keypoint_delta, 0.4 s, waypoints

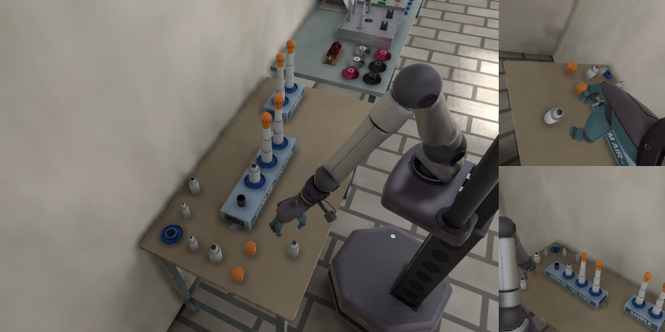R 73 1016 576, 0 100 0, -97 0 -25, 58, tips 15 10 124, 24 83 125, 6 83 125, -10 40 66, -21 39 59. Base. Camera 1884, -4 77 64, 100 6 0

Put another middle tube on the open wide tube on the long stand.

R515517470504500504496500497t500500500i500501500m500500500r500500500l500500500
